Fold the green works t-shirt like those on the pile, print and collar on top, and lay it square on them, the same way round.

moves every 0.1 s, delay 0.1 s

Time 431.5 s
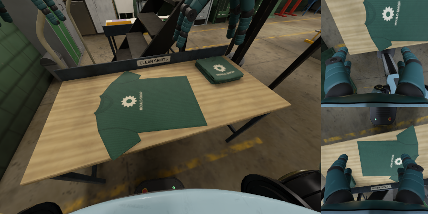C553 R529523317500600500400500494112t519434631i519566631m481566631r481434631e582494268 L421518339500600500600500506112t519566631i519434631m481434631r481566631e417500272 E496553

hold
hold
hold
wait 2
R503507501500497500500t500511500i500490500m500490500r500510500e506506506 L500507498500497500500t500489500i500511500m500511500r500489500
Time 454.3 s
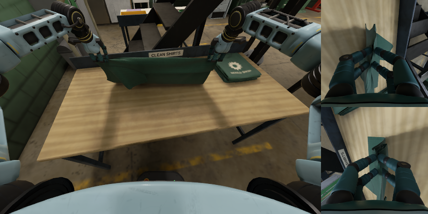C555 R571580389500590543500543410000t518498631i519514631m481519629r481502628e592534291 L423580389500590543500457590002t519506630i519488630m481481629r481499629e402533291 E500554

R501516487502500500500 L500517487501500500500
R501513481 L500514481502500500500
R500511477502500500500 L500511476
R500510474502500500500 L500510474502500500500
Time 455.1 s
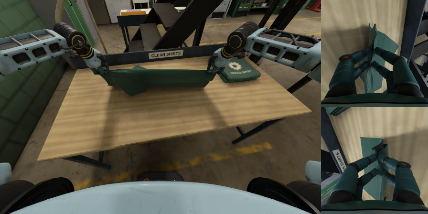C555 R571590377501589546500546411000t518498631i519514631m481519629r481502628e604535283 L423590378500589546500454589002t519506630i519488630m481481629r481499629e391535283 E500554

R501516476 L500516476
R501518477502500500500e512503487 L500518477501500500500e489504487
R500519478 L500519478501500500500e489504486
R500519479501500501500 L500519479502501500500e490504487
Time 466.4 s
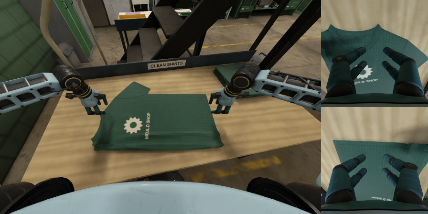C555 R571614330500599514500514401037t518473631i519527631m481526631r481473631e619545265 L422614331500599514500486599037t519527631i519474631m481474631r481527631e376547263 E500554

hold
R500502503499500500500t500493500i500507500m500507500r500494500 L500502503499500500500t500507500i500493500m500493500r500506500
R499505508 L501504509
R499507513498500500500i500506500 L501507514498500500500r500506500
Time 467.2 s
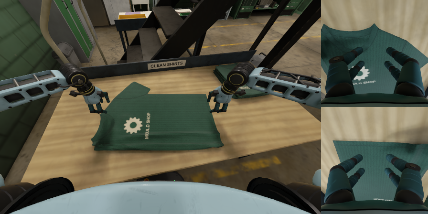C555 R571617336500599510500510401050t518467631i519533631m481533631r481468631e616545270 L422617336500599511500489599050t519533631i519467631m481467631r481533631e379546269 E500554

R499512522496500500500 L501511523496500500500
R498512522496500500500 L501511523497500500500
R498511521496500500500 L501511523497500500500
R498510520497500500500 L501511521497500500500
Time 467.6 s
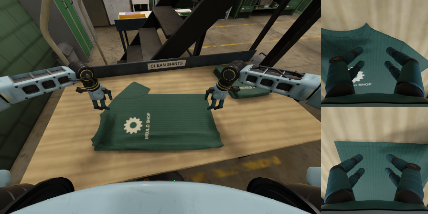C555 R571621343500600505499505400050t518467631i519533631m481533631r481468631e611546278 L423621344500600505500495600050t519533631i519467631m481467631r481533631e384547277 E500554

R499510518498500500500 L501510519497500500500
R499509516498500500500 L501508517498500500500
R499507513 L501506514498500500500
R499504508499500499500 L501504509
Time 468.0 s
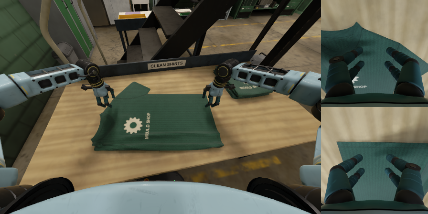C555 R570624349499600502500502400050t518467631i519533631m481533631r481468631e606548284 L423624350500600502500498600050t519533631i519467631m481467631r481533631e390549284 E500554

hold
hold
hold
hold
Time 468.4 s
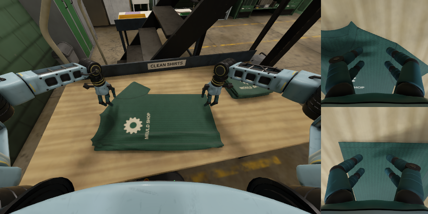C555 R570626352500600500500500400050t518467631i519533631m481533631r481468631e604549286 L423626353500600500500500600050t519533631i519467631m481467631r481533631e392549286 E500554

R501503500 L500503499
R501507500e496499503 L500507499
R501511500e495502505 L500512499
R501514500 L500515499
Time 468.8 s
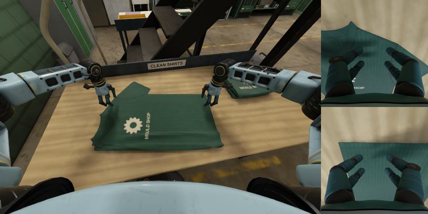C555 R570626352500600500500500400050t518467631i519533631m481533631r481468631e604549286 L423626353500600500500500600050t519533631i519467631m481467631r481533631e392550286 E500554

R501516499 L500516499
R501517499 L500517499
R501517499 L500517499
R501516500 L500517499
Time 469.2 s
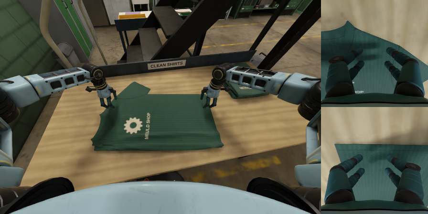C555 R571632352500600500500500400050t518467631i519533631m481533631r481468631e603551287 L423632353500600500500500600050t519533631i519467631m481467631r481533631e393552287 E500554

R500515500 L500515499
R500513499 L500512499
L500507499
hold
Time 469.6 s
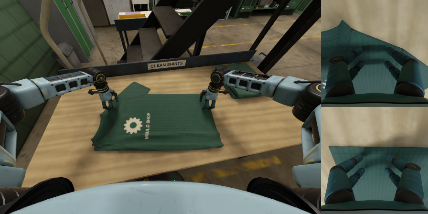C555 R571637352500600500500500400050t518467631i519533631m481533631r481468631e601553288 L423638353500600500500500600050t519533631i519467631m481467631r481533631e394554288 E500554

L500501498
R500500499
hold
hold
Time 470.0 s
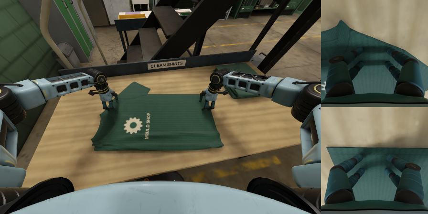C555 R571639352500600500499500400050t518467631i519533631m481533631r481468631e601554288 L423639353500600500500500600050t519533631i519467631m481467631r481533631e394555288 E500554

L500500499
R500501499 L500501499
R500502499 L500502499
R500503499 L500503499
R500503499 L500504499
R500503499 L500504499
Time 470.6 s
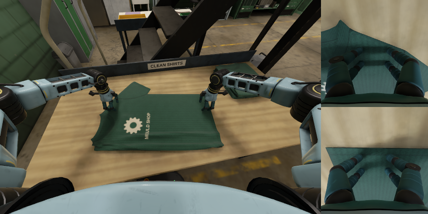C555 R571639352500600500500500400050t518467631i519533631m481533631r481468631e601554288 L423639353500600500500500600050t519533631i519467631m481467631r481533631e394555288 E500554

hold
Rr500499500
L500503500i500499500m500499500
hold
L500502499
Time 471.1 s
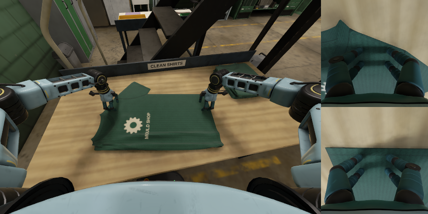C555 R571639353500600500500500400050t518467631i519533631m481533631r481467631e601555289 L423639354500600500500500600050t519533631i519467631m481467631r481533631e394555289 E500554

R500502499500500500500t501500500
Ri500501501r500499501
hold
Lm500499500
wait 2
Rt499505500i500495500m500495500r500505500 Lt500495500i500505500m500504500r500495500
L500503499m500505500
Ri500495500r500505500 Lt500495500
Rt500505500i500495500m500495500r500505500 Lt500495500i500505500m500505500r500495500
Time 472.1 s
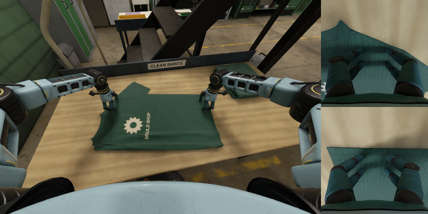C555 R571639353500600500500500400045t519470631i519531631m481531631r481469631e601554289 L423639354500600500500500600045t519530631i519469631m481469631r481531631e394555289 E500554

Rt500505500i500495500m500495500r500506500 L500502500t500495500i500505500m500505500r500495500
R500503500t500505500i500495500m500495500 Lt500495500
Rt500505500i500494500m500495500r500506500 L500503500t500495500i500505500m500505500r500495500
Rt500505500m500495500r500506500 Lt500495500i500505500r500495500
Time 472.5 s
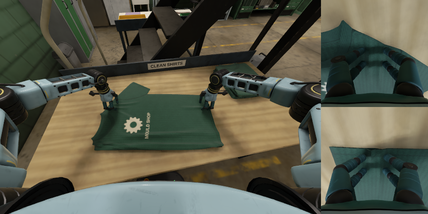C555 R571639353500600500500500400036t518475631i519527631m481527631r481474631e601555289 L423639354500600500500500600036t519525631i519473631m481473631r481527631e394555289 E500554

Rt500505500i500494500m500495500r500506500 Lt500495500m500504500r500495500
Rt500505500i500494500m500495500r500506500 Lt500495500i500505500m500504500r500495500
Rt500505500m500495500r500506500 Lt500495500m500504500r500495500
Rt500505500i500494500m500495500r500506500 Lt500495500i500504500m500504500r500495500
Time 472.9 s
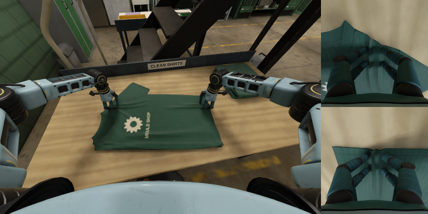C555 R571639353500600500500500400026t518481631i519522631m481523631r481479631e601555289 L423639354500600500500500600027t519520631i519476631m481476631r481523631e394555289 E500554

R501502500t500505500i500495500m500495500r500506500 L499502500t500495500i500504500m500504500r500496500
Rt500505500i500495500m500495500r500506500 Lt500495500i500504500m500499500r500496500
R501503499t500505500i500495500m500495500r500506500 Lt500495500i500504500r500496500
R501503499t500505500i500494500m500495500r500506500 L500503499t500495500i500504500r500496500
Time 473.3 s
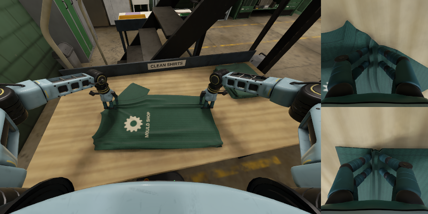C555 R571639353500600500500500400015t518486631i519518631m481518631r481485631e601555289 L423639354500600500500500600019t519514631i519479631m481479631r481518631e394555289 E500554

Rt500505500m500495500r500506500 Lt500495500i500505500r500496500
Rt500505500i500495500m500495500r500506500 Lt500495500i500499500r500496500
Rt500506500i500494500m500495500r500506500 Lt500495500i500499500r500496500
R501503499t500506500m500494500r500507500 Lt500495500r500499500
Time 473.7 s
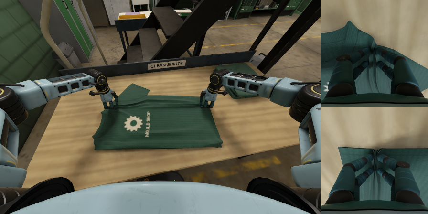C555 R571639353500600500500500400007t518491632i519513631m481514631r481490632e601554289 L423639354500600500500500600010t519509631i519482631m481478631r481514631e395555289 E500554

Rt500503499i500493499m500493499r500502499 L500502499t500495500r500502501
R501503499t500504499i500497499m500497499r500504499 Lt500495500
Rt500514493i500481491m500482491r500520490 L500503499t500496498i500507498m500506499r500494498
R501503499t500523487i500468481m500468481r500534479 Lt500486492i500523491m500523492r500478489
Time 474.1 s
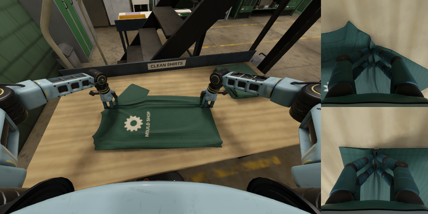C555 R571639353500600501500501400004t518492632i519512632m481513632r481490633e601554289 L424639354500600500500500600006t518503631i519481631m481477631r481512631e395555289 E500554

Rt500529481i500460471m500460471r500541468 Lt500479485i500535480m500536482r500466478
Ri500460471 Lt500477484i500537477m500534480r500468477
Lr500471479
hold
hold
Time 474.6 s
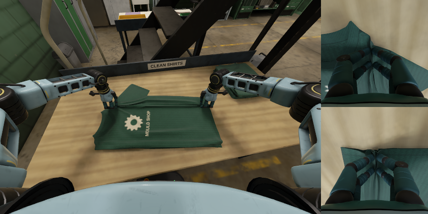C555 R571639353500600500500500400002t518494632i519511632m481512631r481493632e601554289 L423640354500600500500500600000t518501630i519484630m481486629r481503627e395555289 E500554

Lr500472479
L500503499
R501503499
hold
L500502500
hold
L500503500
hold
hold
hold
hold
L500502499
hold
hold
L500503500
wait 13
R501499498 L500499498
R501495496 L499494497
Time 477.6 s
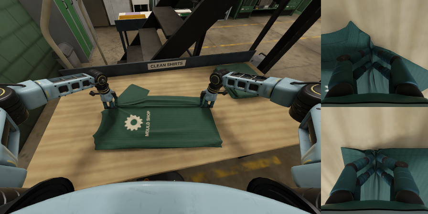C555 R571639353500600500500500400002t518494632i519511632m481511631r481493632e601555289 L423640354500600500500500600000t518501630i519484630m481486629r481503627e395555289 E500554

R501490494499500500500 L499489496
R501486492 L499485493
R501484489499500500500r500539469 L500483489
R501484486498500500500 L500483486498500500500
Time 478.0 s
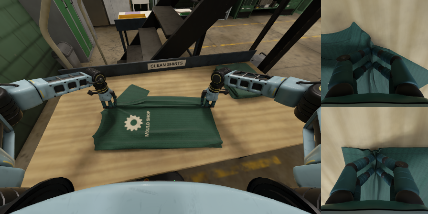C555 R571636350500600500500500400001t518494631i519511632m481512631r481493632e603553287 L423636352500600500500500600000t518501630i519484630m481486629r481503627e393554287 E500554

R500483484497500500500 L500482485
R500483483497500500500 L500483484497500500500
R500483483497500500500 L500482483497500500500
R501482483497500500500 L500482482496500500500
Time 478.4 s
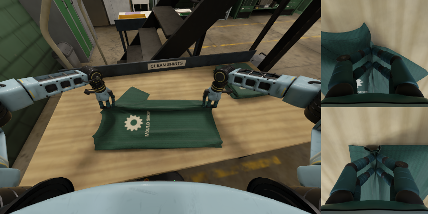C555 R571631346500600497500497400001t518494631i519511632m481512632r481493632e606551284 L423631347500600498500502600000t518501630i519484630m481486629r481503627e390551284 E500554

R501482482497500500500 L500481482
R501482482497500500500 L500482482497500500500
R500483483497500500500 L500483483497500499500
R500484484497500500500 L500484484496500499500
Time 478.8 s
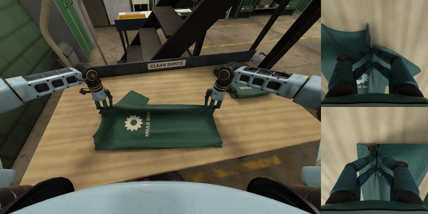C555 R571625340500600494500494400001t518494631i519511632m481512632r481493632e609549281 L423625342500600495500505600000t518501630i519484630m481486629r481503627e387549281 E500554

R500485485497500500500 L499485485
R500486486497500501500 L500486486497501500500
R500488488 L500487487
R501489490498500500500 L500489489498500500500
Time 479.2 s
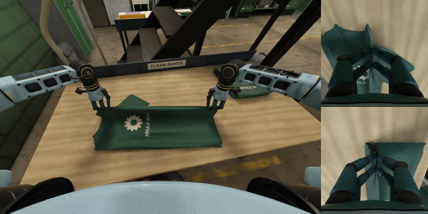C555 R571621336500600491500491400001t518494631i519511632m481512632r481493632e611547278 L423620337501600492500508600000t518501630i519484630m481486629r481503627e384548278 E500554

R501493493 L500493492
L500496496499500500500
R500499498
L500499499
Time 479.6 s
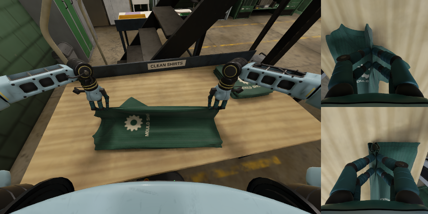C555 R571618334500599489500489401001t518494631i519512632m481512632r481493632e612546277 L423618335500600490500510600000t518501630i519484630m481486629r481503627e383547276 E500554

hold
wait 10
R500496495499500500500 L500496495499500500500
R500492491e501494498 L500492491
R500487487498500500500 L500488487498500500500
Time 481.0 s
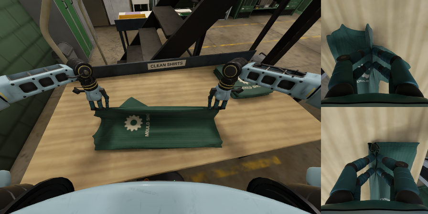C555 R571618333500599489500489401001t518494631i519512632m481512632r481493632e612546276 L423618334500599490500510599000t518501630i519484630m481486629r481503627e383547276 E500554

R500485484498500500500 L500485485498500500500
R501483483498500500500 L500483483497500500500
R500482482497500500500 L500482482497500500500
R501481480497500500500 L500481480496500500500
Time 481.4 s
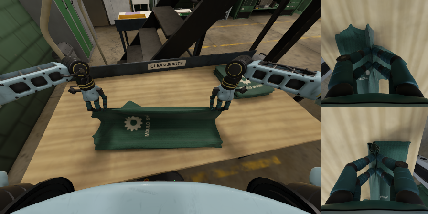C555 R571613328500599487500487401001t518494631i519512632m481512632r481493632e614544274 L423612330500599488500512599000t518501630i519484630m481486629r481503627e381546273 E500554

R500480479496500500500 L500480478496500500500
R501479477496500500500 L500479477496500500500
R500478476496500500500 L500478477496500500500
R501477476496500500500 L500477476496500500500
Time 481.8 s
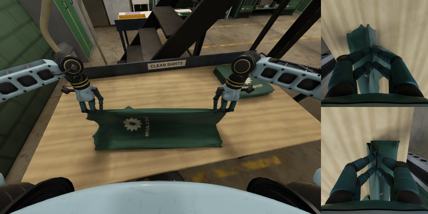C555 R571606321500599483500483401001t518494631i519512632m481512632r481493632e616543270 L423606323500599484500516599000t518501630i519484630m481486629r481503627e379545269 E500554

R500477476496500500500 L500477476496500500500
R501476476496500500500 L500477476495500500500
R500477476496500500500 L500477476495500500500
R500477476496500500500 L500477476495500500500
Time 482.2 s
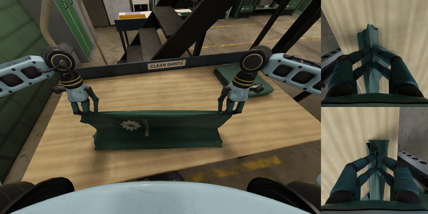C555 R571599315500598480500480402001t518494631i519512632m481512632r481493632e619542266 L423599316500598480500520598000t518501629i519484630m481486629r481502627e377544265 E500554

R501477476495500500500r500539470 L500477476496500500500
R501478476495500500500 L500478477496500500500
R501478477496500500500 L500479477496500500500
R500480479496500500500 L500479479496500500500
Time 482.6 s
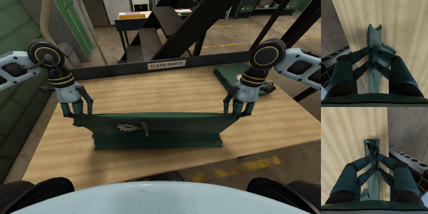C555 R571591306500597475500475403001t518494631i519512632m481512632r481493632e620542262 L423591307500597476500524597000t518501629i519484630m481486629r481502627e375544261 E500554

R500481480 L500480479496500500500
R500482481496500500500 L500482481496500500500
R501483482 L500484483496500500500
R500485484497500500500 L500486484
